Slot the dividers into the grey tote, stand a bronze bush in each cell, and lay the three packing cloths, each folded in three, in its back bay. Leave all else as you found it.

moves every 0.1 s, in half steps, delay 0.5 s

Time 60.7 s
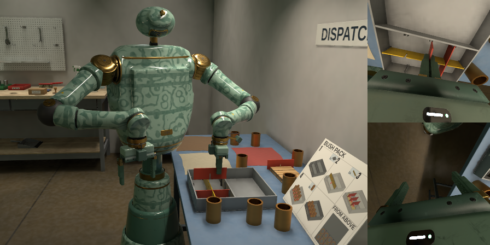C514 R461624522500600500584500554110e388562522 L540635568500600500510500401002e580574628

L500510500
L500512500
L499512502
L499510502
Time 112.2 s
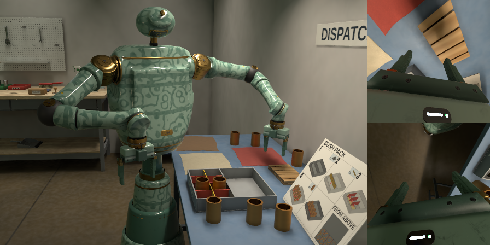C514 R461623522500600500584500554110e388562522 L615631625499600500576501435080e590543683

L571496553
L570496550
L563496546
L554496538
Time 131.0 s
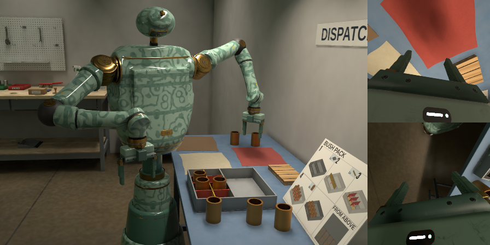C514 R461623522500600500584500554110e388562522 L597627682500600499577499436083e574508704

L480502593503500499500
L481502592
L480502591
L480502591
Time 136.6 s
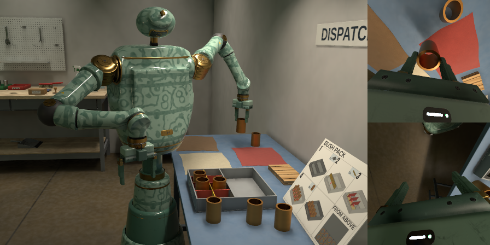C514 R461623522500600500584500554110e388562522 L590617720501600500577500436055e550501718

L516496421
L511496420
L506496421
L497496421
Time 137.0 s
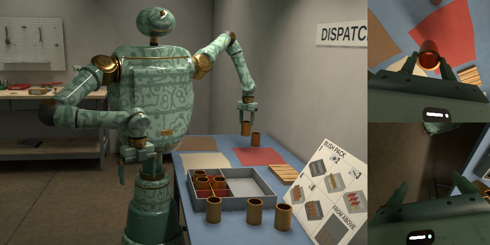C514 R461623522500600500584500554110e388562522 L594617704501600500577500436055e561498709

L490494421
L484494420
L482496419
L481496420
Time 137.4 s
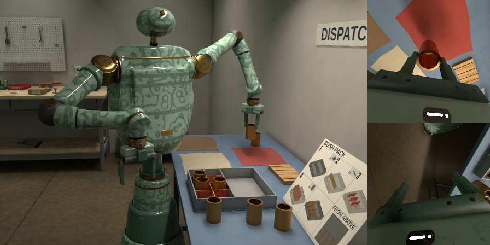C514 R461623522500600500584500554110e388562522 L597617687500600500577500436055e570497702

L479496419
L481496420
L481496420
L479496419
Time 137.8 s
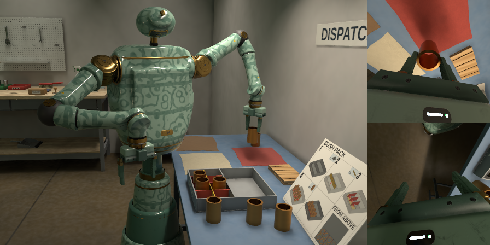C514 R461623522500600500584500554110e388562522 L595617668500600501577500436055e576498694

L479496419
L481496420
L478496421
L473496425
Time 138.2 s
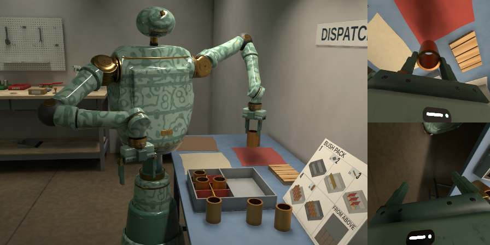C514 R461623522500600500584500554110e388562522 L592617653500600501577500436055e580503692

L466496430
L455496440
L445496448
L434496458e495598474
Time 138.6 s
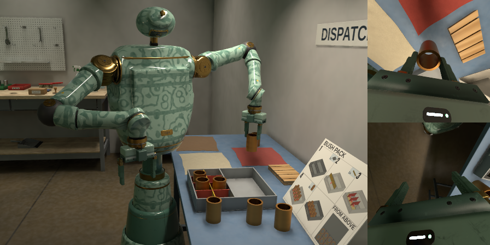C514 R461623522500600500584500554110e388562522 L588617636500600501577500436055e586515690

L429496463e494584464
L425496466499502502500e493578458
L423494465e493574451
L422494466e492568444
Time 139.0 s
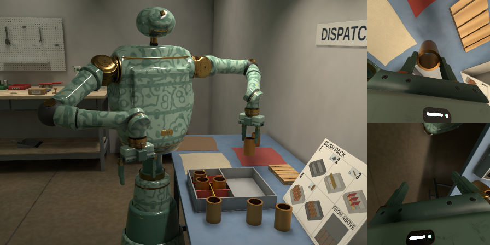C514 R461623522500600500584500554110e388562522 L581617622500600500577500436055e588538689

L424496467e492560436
L424496467
L424496467
L424494467
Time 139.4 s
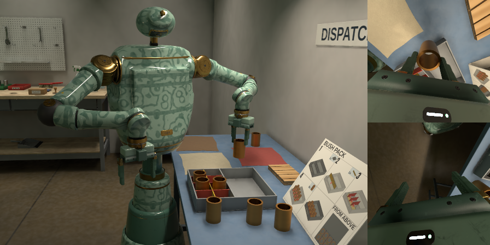C514 R461623522500600500584500554110e388562522 L567617614501600500577500436055e587558683

L424494467
L424494467
L425496469e475528414
L429498471
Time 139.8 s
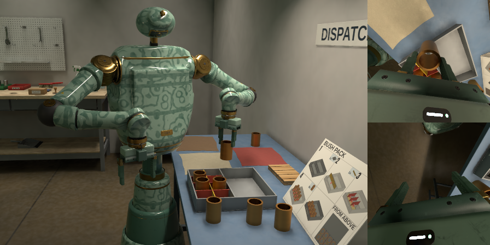C514 R461624522500600500584500554110e389562522 L551617607500600500577500436055e585571669

L437502473
L451510480
L463520487
L480524495
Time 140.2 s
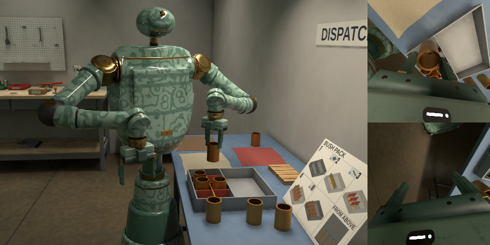C514 R461623522500600500584500554110e389562522 L533617599500600500577500436055e580580647

L491524499e477526514
L499520502
L500512500
L500504500
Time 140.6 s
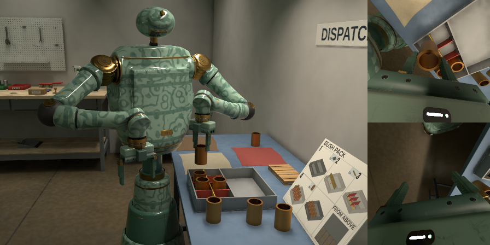C514 R461624521500600500584500554110e388562522 L521619593500600500577500436055e574585636

hold
hold
hold
L500498500501500498500
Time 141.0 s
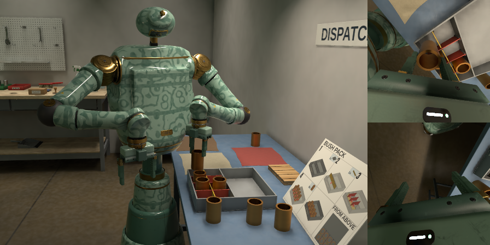C514 R461624522500600500584500554110e388562522 L519624593500600500577500436055e571589639

L500502500
L500504500
L499506502
L499506502
L499506502
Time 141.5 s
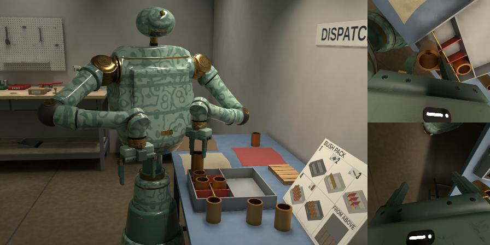C514 R461624522500600500584500554110e388562522 L519626593500600500577500436055e570590640

L500506500
L500508500
L500508500
L499508502
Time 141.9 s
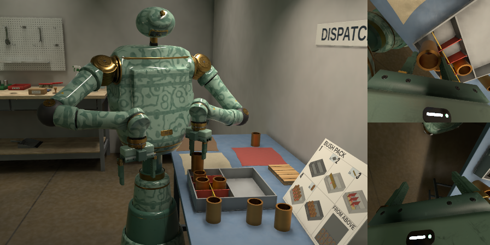C514 R461624522500600500584500554110e388562522 L519627593500600500577500436055e570590640

L499506502
L499506502
L500506500
L500508500
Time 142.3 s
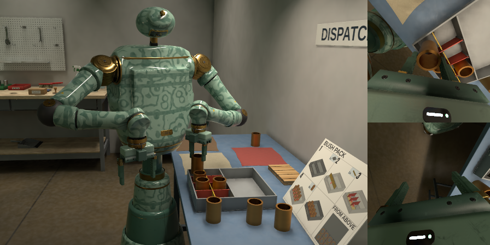C514 R461624522500600500584500554110e388562522 L519630593500600500577500436055e568592642

L499508502
L501506503
L499506502
L500506500
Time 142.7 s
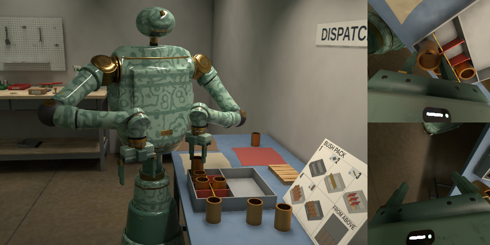C514 R461624522500600500584500554110e388562522 L519632593500600500577500436055e567593644

L500506500
L500506500e490508513
L500508500e490508513
L499508502e495504509
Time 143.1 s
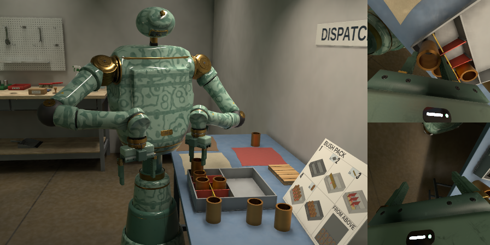C514 R461624522500600500584500554110e388562522 L519634593500600500577500436055e566594645

L499506502e500502504
L499506502e500502504
L500508500
L500508500
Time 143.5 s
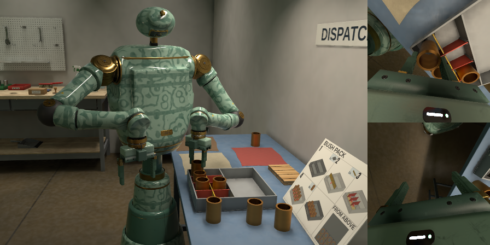C514 R461624522500600500584500554110e388562522 L519637593500600500577500436055e565595646

L499506502
L500506500
L499506502
L499506502
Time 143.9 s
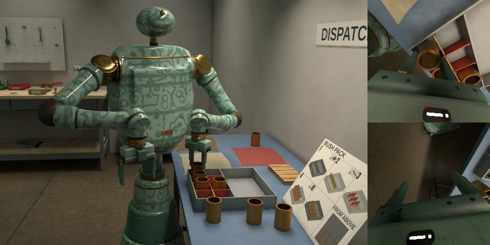C514 R461624522500600500584500554110e388562522 L519639593500600500577500436055e564596648

L499506502
L500496500
hold
hold
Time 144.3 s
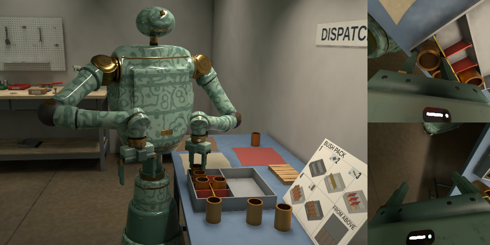C514 R461624522500600500584500554110e388562522 L519642593500600500577500436055e563597649

hold
hold
hold
L499500502500500500513
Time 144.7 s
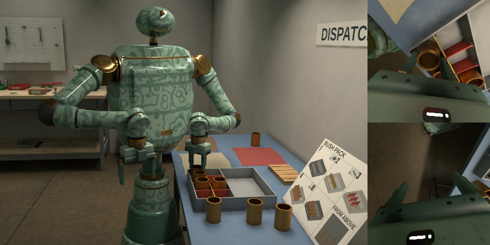C514 R461624522500600500584500554110e388562522 L519642593501600500577499436055e563597649

hold
hold
hold
hold
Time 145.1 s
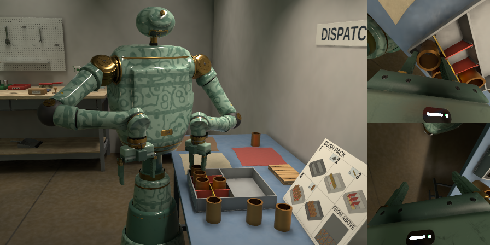C514 R461623522500600500584500554110e388562522 L519642593501600500577500436055e563597649

hold
hold
hold
L502492501
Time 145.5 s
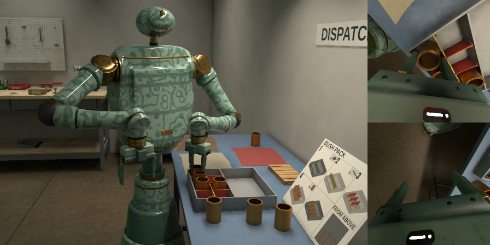C514 R461624522500600500584500554110e388562522 L519642593501600500577499436057e562597649

L504484500
L512476503
L523472509500500500503
L541472518
L555474524
L570480531
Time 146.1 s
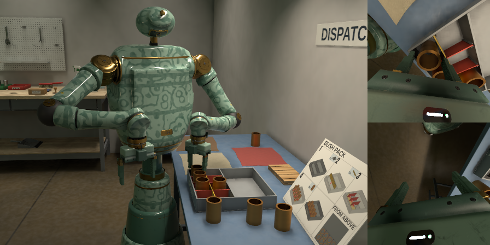C514 R461624522500600500584500554110e388562522 L519642593500600500577500436068e563597649

L579486536501500503504e541456567
L582490538
L582490538500500500500
L583490537
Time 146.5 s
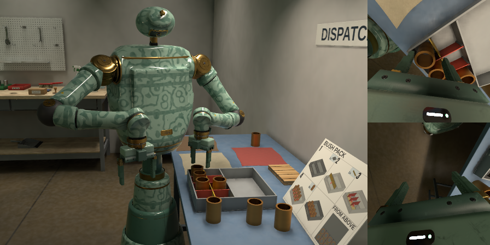C514 R461624522500600500584500554110e388562522 L525636595501600500577500436071e570591653

L583490537500500500505
L583490537
L583488537
L583488537
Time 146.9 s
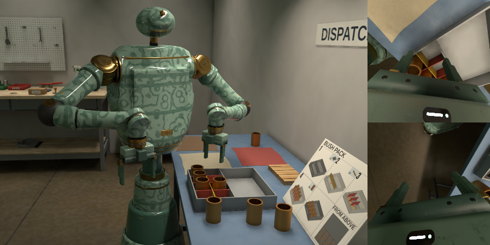C514 R461624522500600500584500554110e388562522 L540633602499600500577501436075e577584663

L582490538500500500504
L578490541
L574490543
L566492552
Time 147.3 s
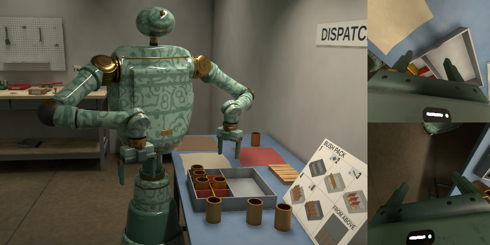C514 R461624522500600500584500554110e388562522 L557631609499600500577501436080e584569676

L555494564
L542496573
L533496581
L528498585500498500500
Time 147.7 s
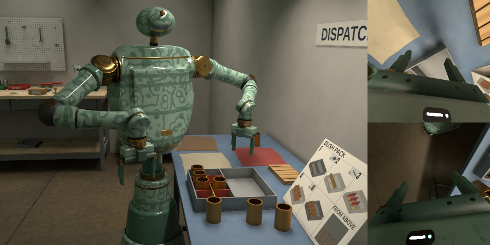C514 R461624522500600500584500554110e388562522 L577628618499600500576501436084e588549687

L527498587
L526498588
L526500588
L524500587
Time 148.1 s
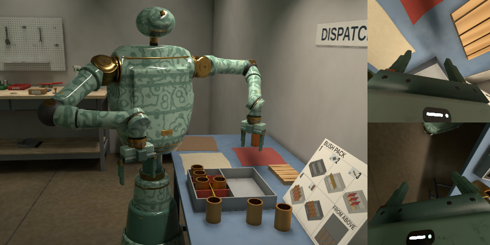C514 R461623522500600500584500554110e388562522 L587627630499600500576501435084e588533690

L524500587
L526498588
L526498588
L524500587
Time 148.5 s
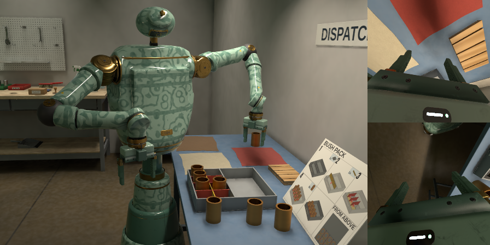C514 R461624522500600500584500554110e388562522 L593627650499600500577500436084e585511690

L524502587
L523502589
L521502588
L518502589
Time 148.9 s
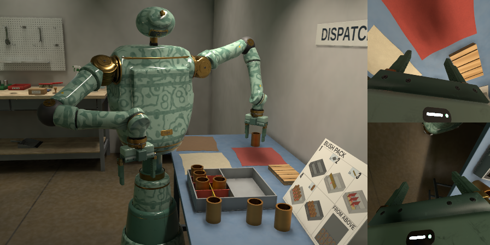C514 R461624522500600500584500554110e388562522 L599627669499600500577501436084e582505691

L518504589
L520504590501502498500
L521502588
L520502590
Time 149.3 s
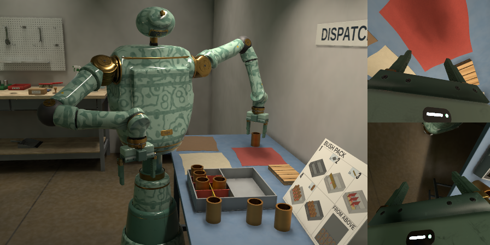C514 R461624522500600500584500554110e388562522 L604627685499600500577501436084e579506697

L520502590
L521502588e478538529
L521500585e476548532
L519500577e472550530
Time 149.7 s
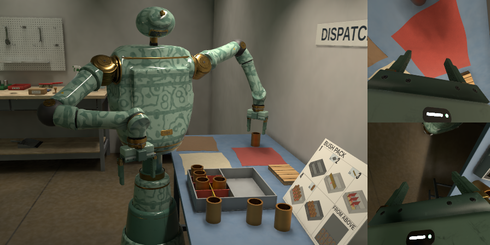C514 R461623522500600500584500554110e388562522 L608628704499600499577500436084e573510705

L514500565e478550524
L510502548e488536512
L507500530e493526507
L503500514
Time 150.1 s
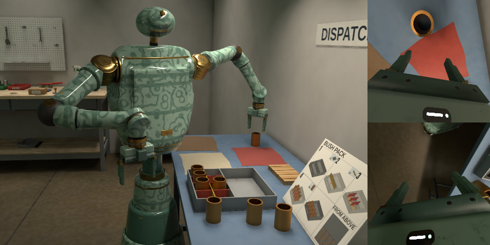C514 R461623522500600500584500554110e388562522 L612629723499600499577500436084e569518712

L501500505
hold
hold
L499508497500500500497
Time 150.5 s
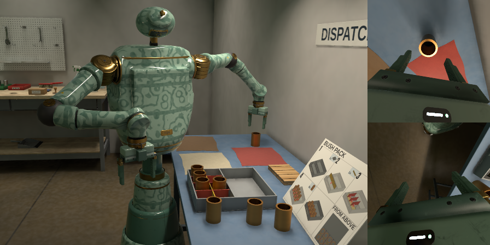C514 R461623522500600500584500554110e388562522 L615629737499600499577500436084e565528717

L499518497500500500491
L499534497e500532500
L498544496e495542504
L499544497501500498500e493546500
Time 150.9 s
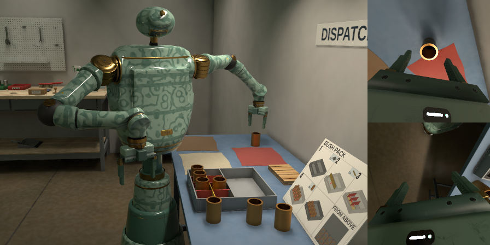C514 R461623522500600500584500554110e388562522 L616629739499600500577500436084e564529717

L500538500501500498497e489546503
L500530500e492542502
L500520500e490530501
L500508500e492516502
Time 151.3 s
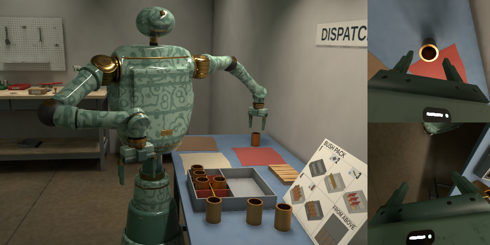C514 R461624522500600500584500554110e388562522 L616634738499600500577500436075e564533717

Le493508503
hold
hold
hold
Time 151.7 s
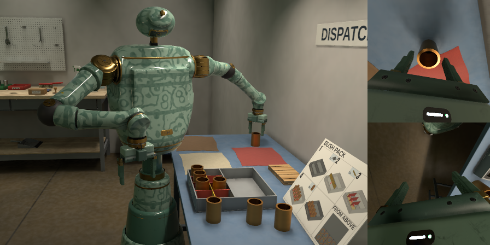C514 R461624522500600500584500554110e388562522 L615642738500600499577500436072e563542717

hold
L500500500500500500460
L500500500500500500460
L500498500500500500460
